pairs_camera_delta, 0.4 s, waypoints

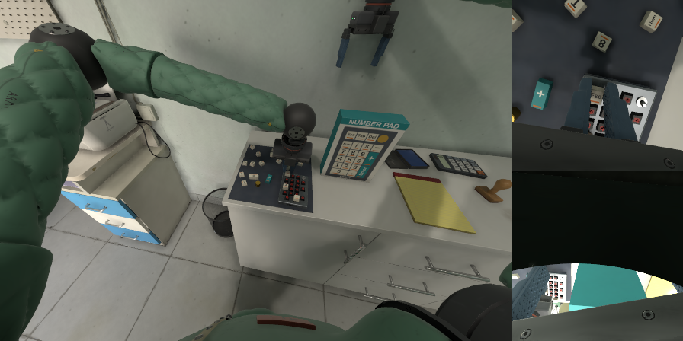R 327 -350 550, 0 71 70, 99 -8 8, 110. L 114 -7 599, 5 56 83, 97 16 -16, 15. Camera 465, 0 -71 -70

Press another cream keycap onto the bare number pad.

R: position x=+0 y=+0 z=+0 | L: position x=+1 y=+2 z=+1 rotation rx=+0.0 ry=-0.1 rz=+0.0 grip=+15
